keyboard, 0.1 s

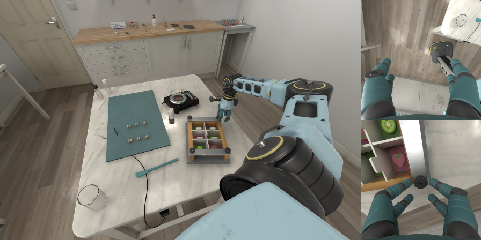R 235 562 576, 0 100 0, 16 0 99, 31, tips 18 -24 131, 19 23 131, -19 23 131, -19 -24 131. L -480 180 -110, 0 100 0, 85 0 53, 112, tips 19 66 131, 19 -66 131, -19 -66 131, -19 66 131. Base. Head -43 46. Camera 655, 0 71 70, 100 0 0

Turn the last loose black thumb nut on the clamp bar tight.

R> x1
